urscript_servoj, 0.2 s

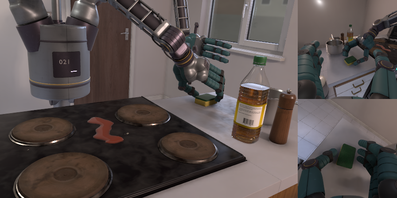R joints -25 91 -4 39 40 52 -35, 767 473 42, -12 71 -69, 85 44 31, 80, tips 0 -55 232, 37 53 234, 0 53 234, -37 53 234. L joints 68 43 5 109 89 74 -79, 623 568 201, 93 -36 -7, -36 -93 3, 202, tips 0 120 232, 37 -117 234, 0 -117 234, -37 -117 234. Torso joints 237. Camera 1601 -364 371, -80 51 -31, 52 85 6
servoj([-0.4310, 1.5900, -0.0711, 0.6890, 0.7029, 0.9042, -0.6044]) # right
rq_move(154) # right
set_thumb([0.000, -0.055, 0.232]) # right
set_index([0.037, 0.053, 0.234]) # right
set_middle([0.000, 0.053, 0.234]) # right
set_ring([-0.037, 0.053, 0.234]) # right
servoj([1.1802, 0.7469, 0.0847, 1.9032, 1.5611, 1.2941, -1.3764]) # left
rq_move(0) # left
set_thumb([0.000, 0.120, 0.232]) # left
set_index([0.037, -0.117, 0.234]) # left
set_middle([0.000, -0.117, 0.234]) # left
set_ring([-0.037, -0.117, 0.234]) # left
set_torso([0.237])

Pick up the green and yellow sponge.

servoj([-0.4285, 1.6021, -0.0701, 0.6777, 0.7021, 0.9032, -0.6053]) # right
rq_move(153) # right
set_thumb([0.000, -0.056, 0.232]) # right
set_index([0.037, 0.053, 0.235]) # right
set_middle([0.000, 0.053, 0.235]) # right
set_ring([-0.037, 0.053, 0.235]) # right
